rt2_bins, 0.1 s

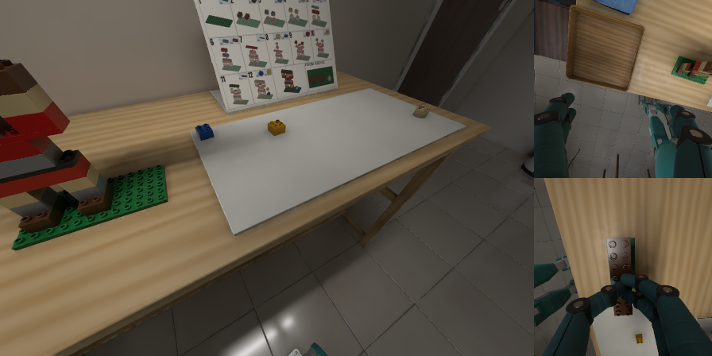R 491 76 971, 0 -1 -100, 97 -24 1, 0, tips 0 -4 144, 12 5 145, -12 3 146. L 440 400 1125, 0 0 -100, 0 -100 0, 126, tips 0 75 145, 12 -74 147, -12 -74 147. Base. Head -39 46. Camera 169 -51 999, 54 -44 -72, -63 -78 0

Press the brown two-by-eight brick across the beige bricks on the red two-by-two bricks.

0 128 128 124 128 128 128 255 128 128 128 128 128 128 128 128 128 128 128 128 128 128 128 0 128 128 128 128 128 128 128 128 128 128 128 128 128 128
